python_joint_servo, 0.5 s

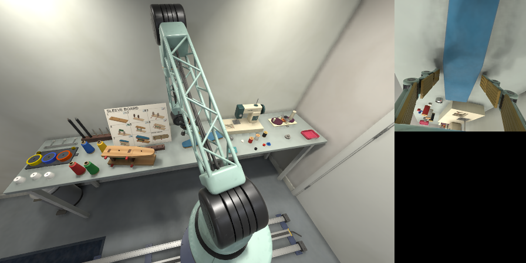R joints 32 56 124 89 -35 0, 449 -485 29, -29 -49 -82, 86 -51 0, 115. Torso joints 218. Base. Camera 30 146 850, 44 -56 -70, -79 -61 0
arm.servo_j([0.552, 0.969, 2.169, 1.559, -0.609, -0.003])
arm.gripper.move(0.115)
torso.move(0.218)
base.move(0.000, 0.000, 0.000)

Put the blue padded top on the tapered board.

arm.gripper.move(0.078)
